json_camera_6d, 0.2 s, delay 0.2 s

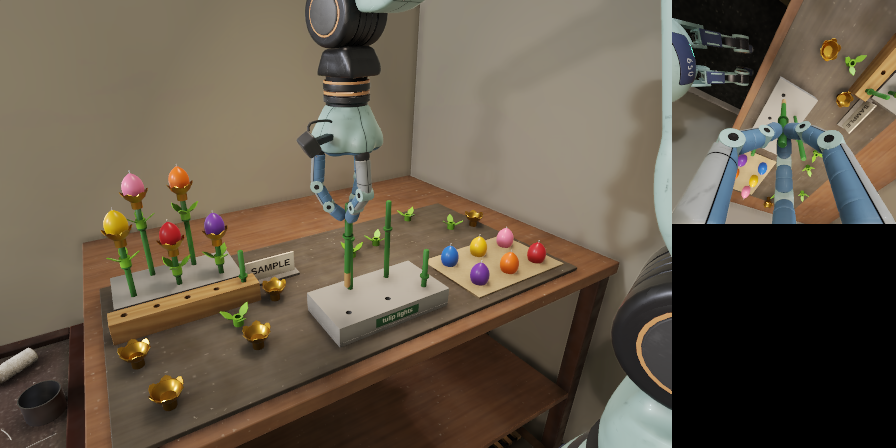R 16 -19 601, 1 91 41, -49 -35 80, 4, tips 0 -11 146, 7 4 146, -9 6 146. Base. Camera 452, -2 -91 -41
{"arm": {"position": [0.016, -0.019, 0.601], "rotation": [-0.871, 0.213, -0.442, -0.490, -0.353, 0.797], "gripper": 0.004, "thumb": [0.000, -0.011, 0.146], "index": [0.007, 0.004, 0.146], "middle": [-0.009, 0.006, 0.146]}, "base": [0.000, 0.000, 0.000]}

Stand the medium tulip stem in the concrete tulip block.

{"arm": {"position": [0.016, -0.010, 0.605], "rotation": [-0.872, 0.216, -0.440, -0.490, -0.351, 0.798], "gripper": 0.000, "thumb": [0.000, -0.002, 0.141], "index": [-0.004, -0.003, 0.138], "middle": [0.002, -0.002, 0.138]}, "base": [0.000, 0.000, 0.000]}
